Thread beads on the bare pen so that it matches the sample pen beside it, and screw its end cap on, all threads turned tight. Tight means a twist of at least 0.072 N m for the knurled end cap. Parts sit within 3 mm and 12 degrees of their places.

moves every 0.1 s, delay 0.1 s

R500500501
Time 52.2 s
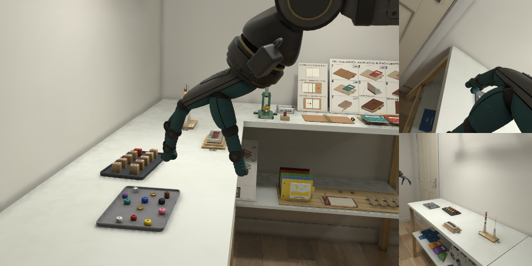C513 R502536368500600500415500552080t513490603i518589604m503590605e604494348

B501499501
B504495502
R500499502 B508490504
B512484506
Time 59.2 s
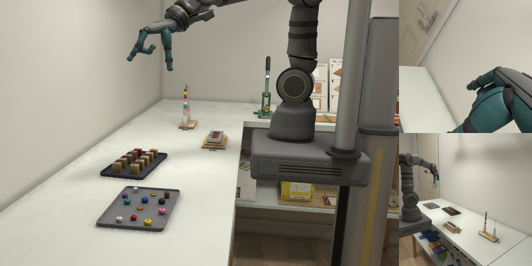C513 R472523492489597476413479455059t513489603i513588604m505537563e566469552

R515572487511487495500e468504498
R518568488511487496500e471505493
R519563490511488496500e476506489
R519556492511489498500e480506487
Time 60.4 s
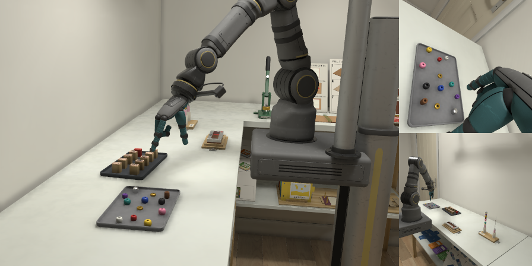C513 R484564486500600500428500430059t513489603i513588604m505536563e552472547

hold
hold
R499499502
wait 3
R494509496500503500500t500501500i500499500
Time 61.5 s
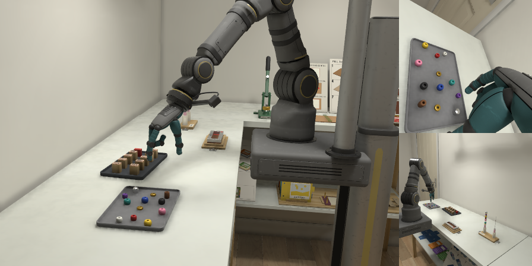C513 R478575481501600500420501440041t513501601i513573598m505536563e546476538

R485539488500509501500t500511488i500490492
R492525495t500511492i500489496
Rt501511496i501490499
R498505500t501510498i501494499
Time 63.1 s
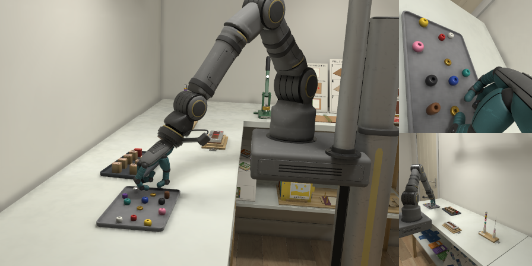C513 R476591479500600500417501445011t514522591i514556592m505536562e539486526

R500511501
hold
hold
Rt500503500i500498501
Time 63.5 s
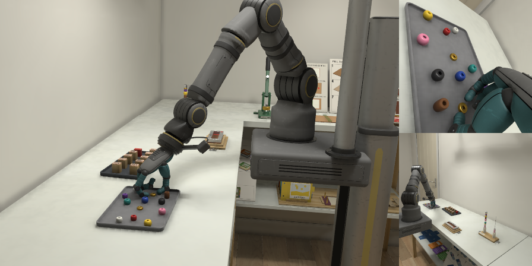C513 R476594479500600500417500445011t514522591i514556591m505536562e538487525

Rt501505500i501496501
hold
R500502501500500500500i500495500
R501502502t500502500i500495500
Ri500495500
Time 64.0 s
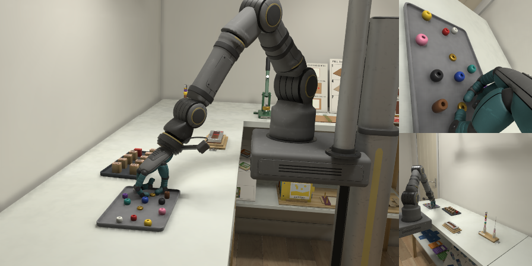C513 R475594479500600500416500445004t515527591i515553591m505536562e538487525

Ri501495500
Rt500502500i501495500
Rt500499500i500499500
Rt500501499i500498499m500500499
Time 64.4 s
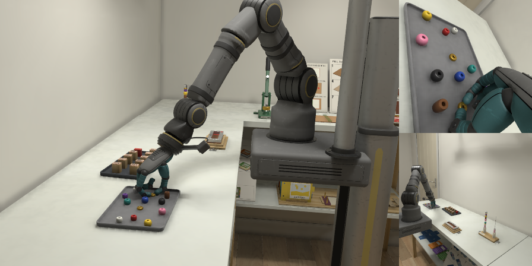C513 R475594479500600500416500445002t515528590i515549591m505536562e538487525

Rt500502498i500497498m500500497
Rt500503499i500496499
Rm500500497
Rt501504499i501496499m500500497
Ri501495498
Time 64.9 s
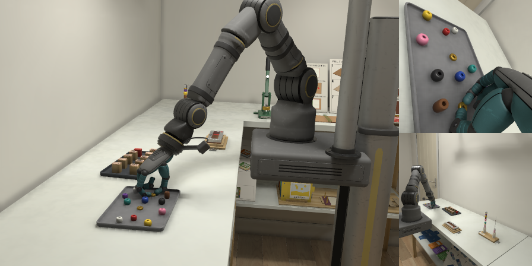C513 R475594479500600500416500445001t515528590i515549591m505536558e538487525

Rt501505498m500500497
hold
R501501501m500500497
R501500501
R501499501
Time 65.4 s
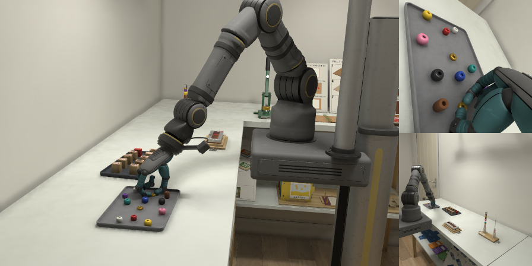C513 R475594479500600500416500445001t515529590i515549591m505536554e538487525

R500496501m500501499
R500491501
R499480502
R499469504
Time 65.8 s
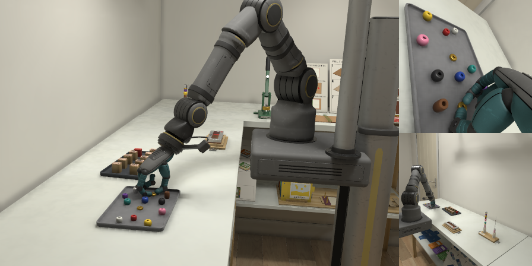C513 R476592479500600500417500445001t515529590i515549591m505537553e539486526

R497457511500502500500
R494448521500505500500
R490442532499508500500
R487441540500510500500
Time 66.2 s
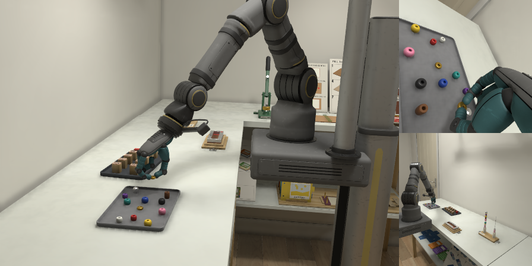C513 R474579482500600500415500447002t515529590i515549591m505537553e545479533

R485441545500511499500
R484442547500511499500
R484442549500511499500
R484443550500512500500
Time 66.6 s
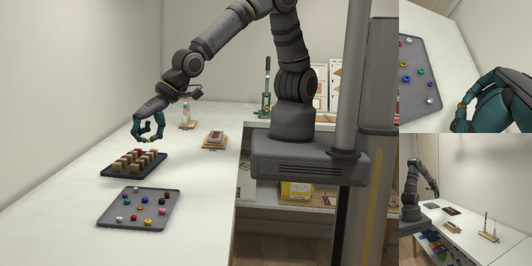C513 R469558498500600499409500459001t515529590i515549591m505537553e553473543

R483447554500512500500
R482453557500512500500
R479462563500512500500
R478472567500512500500
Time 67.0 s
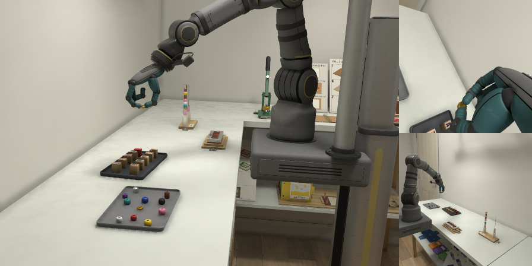C513 R464544513500600499405499470001t515529590i515549591m505537553e558470550

R477483570501512499500
R476491572501512499500
R476496573501512500500
R475498574500512500500
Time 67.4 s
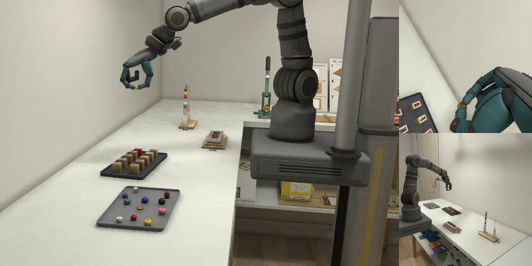C513 R456538538500600500401500484001t515529590i515549591m505537553e556470553

R476499574500512500500
R477500574500512500500e478507500
R481500575500513501500
R485500576501513501500
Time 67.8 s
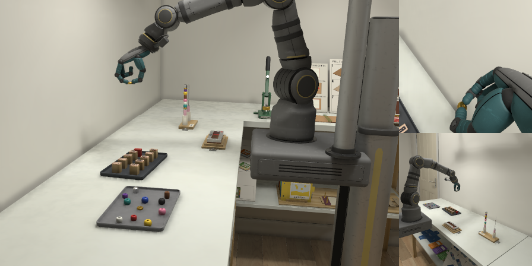C513 R449538558501600499400501496001t515529590i515549591m505537553e550472553

R491500577501514501500
R496500577501514500500
R502500577500514500500
R508499576500513500500
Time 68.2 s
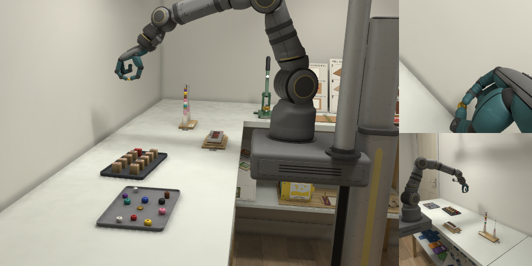C513 R446538582500600500401500511001t515529590i515549591m505537553e544474556

R514500575500513500500
R520500574500513500500
R525500573501513500500
R530499571501512500500
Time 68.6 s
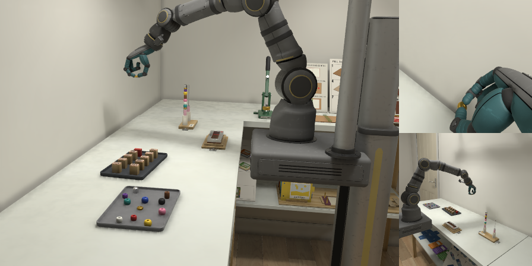C513 R450538606500600499403501525001t515529590i515549591m505537553e541476562

R534500569501512500500
R537500567500511500500
R541500565500511500500
R543499563500511500500
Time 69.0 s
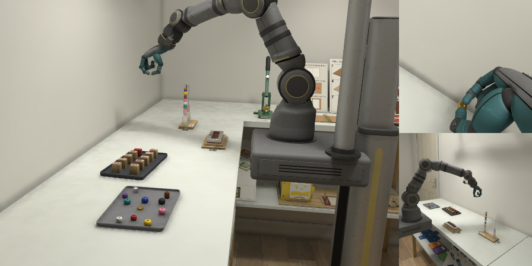C513 R462538630500600500408500539001t515529590i515549591m505537553e541476568

R546500562501511500500
R547500561501512500500t500504499i501494497m500501499e500504518
R547500560501512500500e498506519
R547499560500512500500
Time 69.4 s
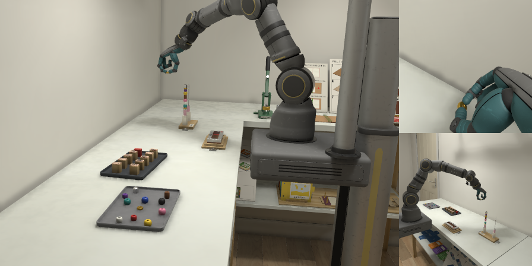C513 R477538650500600500413500550002t515528590i515548591m505538553e542478574

R547500560500512500500
R548499561500511500500
R547500560501511500500
R545501558501511500500
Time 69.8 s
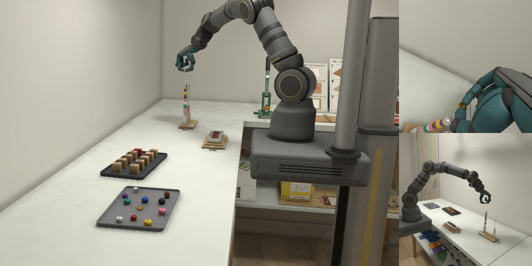C513 R490538667500600499419500559002t515528591i515548591m505538552e541481583

R538505548501509500500
R528508535501507500500
R517508521
hold
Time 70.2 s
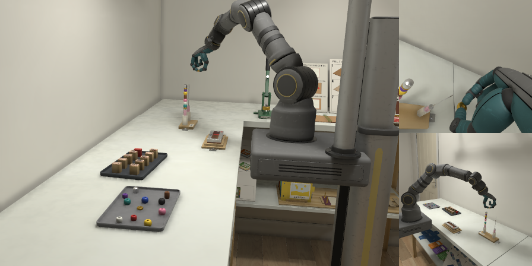C513 R502540682500600500425500567002t515528591i515548591m505538552e542486591

hold
hold
hold
hold
hold
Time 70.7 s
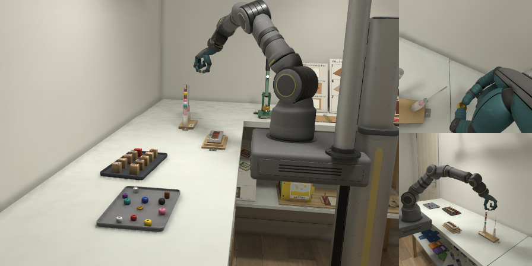C513 R503541683500600501426500567002t515528591i515548591m505538552e542486591

R499500499
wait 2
R499499499
R499499499499500500500
hold
R500500500
hold
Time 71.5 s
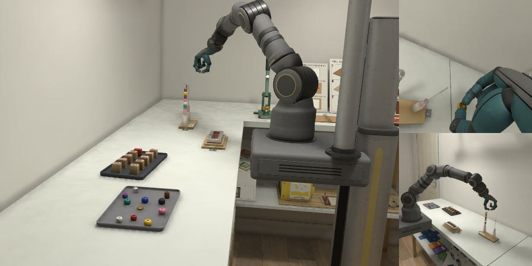C513 R503541683500600500426500567002t515528591i515548591m505538552e542486591

R496501501
R489503503
R479506507500501500500
R470509511
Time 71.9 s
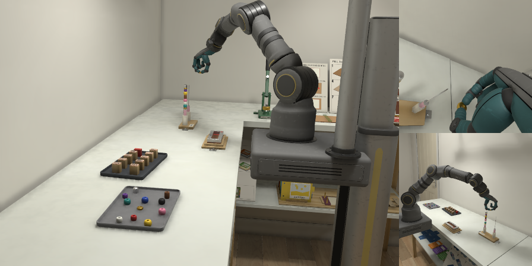C513 R499542684500600500426500568002t515528591i515548591m505538552e541488593

R468512511
R473513509501501500500
R482511506
R490507503
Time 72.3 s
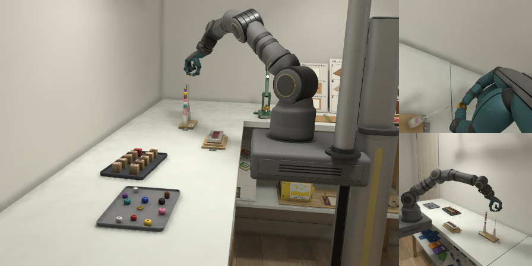C513 R492545687500600500427500568002t515528591i515548591m505538552e537494597

hold
hold
hold
hold
R499508500
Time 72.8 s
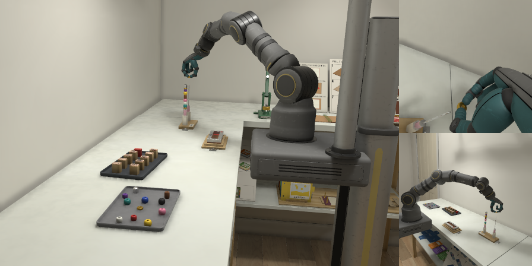C513 R491546687500600500427500569002t515528591i515548591m505538552e536495597

R499515500
R499519500
R499518500
R500515500
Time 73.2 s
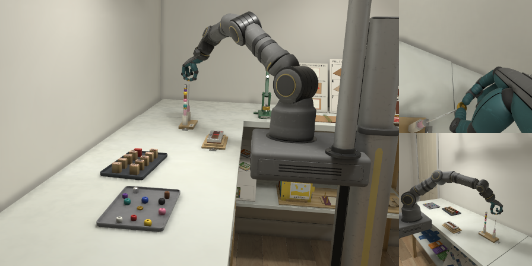C513 R490552687500600500427500569002t515528591i515548591m505538552e536496597

R500514500499500500500
R500517500497500502500
R500523501494500505500
R501530501490500509500
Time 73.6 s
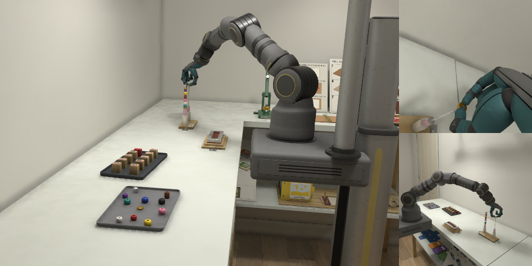C513 R490557687498600498427500569002t515528591i515548591m505538552e536497599

R501535501487500513500
R501537501485500515500
R501537501485500515500e510527524
R501533501489500511500
